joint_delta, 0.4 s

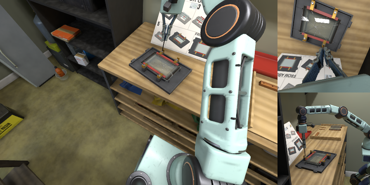R joints -21 50 34 41 -26 94 -159, 564 343 1028, 0 -1 -100, -36 93 -1, 4. Torso joints 271. Base. Head 30 58. Camera -21 170 1392, 46 27 -85, 51 -86 0

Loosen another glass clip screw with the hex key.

R471490419495560494976496 B500500500
